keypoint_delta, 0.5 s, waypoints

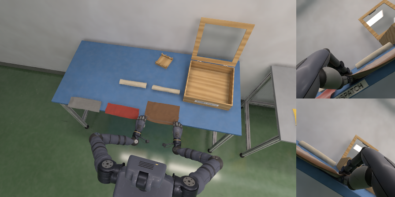R 172 1468 537, 6 50 86, 3 -86 50, 0, tips 14 37 125, 22 49 125, 5 50 126, -13 47 122, -28 49 110. L -74 1465 589, 29 50 81, -17 86 -48, 0, tips 16 -38 126, 22 -50 125, 4 -47 126, -13 -47 122, -27 -49 110. Base. Camera 2341, -3 88 47, 100 4 0

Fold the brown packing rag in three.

R495471474497514489498516492t503522492i498489496m500494497r500500500l500500500 L493471474498515490498516493t501476491i498509496m500505497r500500500l500500500 B500500500
